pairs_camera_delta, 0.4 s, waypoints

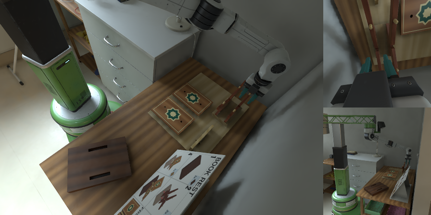R 411 -46 805, -9 55 83, -70 -63 34, 36. Base. Camera 776, 9 -55 -83

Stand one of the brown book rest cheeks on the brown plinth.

position x=-15 y=+46 z=+56 rotation rx=-0.2 ry=+0.2 rz=-0.3 | base forward=+0 left=+0 turn_left=+0.0
